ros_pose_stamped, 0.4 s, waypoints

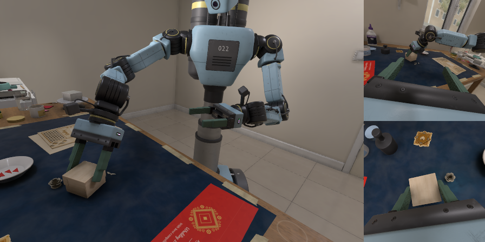R 646 -395 48, 54 -18 -82, -31 -95 1, 65. L 471 -119 144, 31 -95 -1, -95 -31 1, 100. Camera 1006 -174 332, -93 1 -36, -2 100 6
right_pose: {position: {x: 0.6464, y: -0.3955, z: 0.0477}, orientation: {x: 0.944, y: -0.146, z: 0.292, w: 0.052}}
right_gripper: {position: 0.0647}
left_pose: {position: {x: 0.4714, y: -0.1186, z: 0.1441}, orientation: {x: 0.578, y: -0.414, z: 0.568, w: 0.414}}
left_gripper: {position: 0.0997}

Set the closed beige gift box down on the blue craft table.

right_pose: {position: {x: 0.6468, y: -0.3952, z: 0.0406}, orientation: {x: 0.944, y: -0.145, z: 0.292, w: 0.052}}
right_gripper: {position: 0.0615}
left_pose: {position: {x: 0.4714, y: -0.1186, z: 0.1440}, orientation: {x: 0.578, y: -0.414, z: 0.568, w: 0.414}}
